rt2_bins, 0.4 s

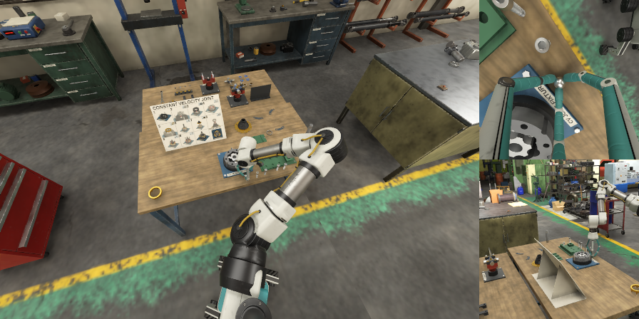R 139 -603 15, 0 0 -100, 58 81 0, 17, tips 0 -13 198, 13 8 199, -14 8 199. Base. Head -76 56. Camera 45 -80 987, 14 -54 -83, -97 -24 0

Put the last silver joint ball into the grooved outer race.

0 135 124 163 128 128 128 252 128 128 128 128 128 128 128 128 128 128 128 128 128 128
